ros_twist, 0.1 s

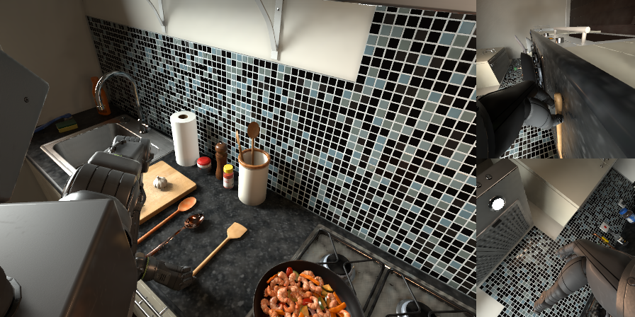R 556 -116 504, 11 98 15, 99 -12 4, 81, tips 13 -10 103, 18 89 104, 3 90 105, -11 90 102, -24 88 86. L 158 352 8, 58 54 -61, -71 71 -5, 0, tips 11 -33 104, 12 -54 107, 5 -37 62, -8 -33 55, -18 -33 50. Camera 255 -126 785, 8 81 -59, 100 -8 2

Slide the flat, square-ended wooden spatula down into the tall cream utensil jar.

right_twist: {linear: {x: 0.000, y: 0.000, z: 0.000}, angular: {x: 0.00, y: 0.00, z: 0.00}}
right_gripper: {position: 0.081}
right_thumb: {thumb_x: 0.000, thumb_y: 0.000, thumb_z: 0.000}
right_index: {index_x: 0.000, index_y: 0.000, index_z: 0.000}
right_middle: {middle_x: 0.000, middle_y: 0.000, middle_z: 0.000}
right_ring: {ring_x: 0.000, ring_y: 0.000, ring_z: 0.000}
right_little: {little_x: 0.000, little_y: 0.000, little_z: 0.000}
left_twist: {linear: {x: 0.000, y: 0.000, z: 0.000}, angular: {x: 0.00, y: 0.00, z: 0.00}}
left_gripper: {position: 0.000}
left_thumb: {thumb_x: 0.000, thumb_y: 0.000, thumb_z: 0.000}
left_index: {index_x: 0.000, index_y: 0.000, index_z: 0.000}
left_middle: {middle_x: 0.000, middle_y: -0.001, middle_z: -0.016}
left_ring: {ring_x: 0.000, ring_y: 0.000, ring_z: -0.014}
left_little: {little_x: 0.008, little_y: -0.001, little_z: -0.012}
